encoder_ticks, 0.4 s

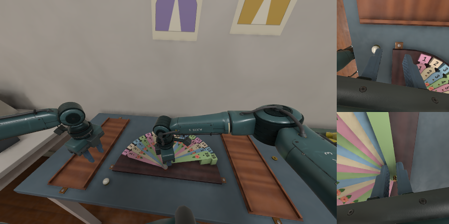R joints 89 3 -105 87 -92 80 -20, 412 43 67, 2 -9 -100, -96 -26 0, 14. L joints 102 78 -109 120 89 -82 121, 370 343 125, 0 0 -100, 98 -20 0, 38. Torso joints 388. Base. Camera 117 10 535, 82 10 -56, 11 -99 0
3060,2081,855,3041,1000,2956,1817,14,3207,2930,807,3411,3056,1114,3419,38,388,0,0,2048

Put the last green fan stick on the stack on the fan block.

3045,2121,870,3064,999,2917,1801,0,3207,2930,807,3411,3056,1114,3419,38,388,0,0,2048
